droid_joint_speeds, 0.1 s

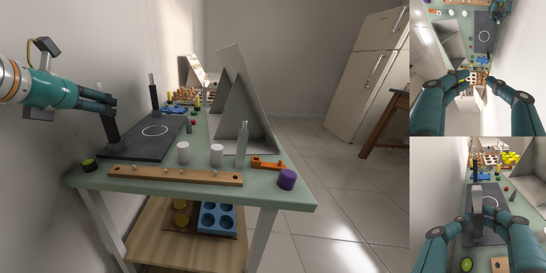R joints 123 -5 -117 61 -112 82 35, 589 95 136, 77 -39 -50, -44 -90 3, 15, tips 0 -16 145, 12 16 146, -12 16 146. L joints 149 -11 96 49 103 108 64, 576 -2 532, 38 -18 -91, 42 91 0, 28, tips 0 23 145, 12 -22 147, -12 -22 147. Torso joints 451. Base. Head -18 28. Camera 192 -28 241, 84 -27 -47, -31 -95 0

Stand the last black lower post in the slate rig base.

[-0.04, -0.03, -0.02, -0.04, -0.02, -0.01, 0.01, 0.99, 0.000, 0.000, 0.000, 0.000, 0.000, 0.000, 0.000, 0.000, 0.000, 0.00, 0.00, 0.00, 0.00, 0.00, 0.00, 0.00, 0.78, 0.000, 0.000, 0.000, 0.000, 0.000, 0.000, 0.000, 0.000, 0.000, 0.000, 0.000, 0.000, 0.00, 0.00, 0.00]
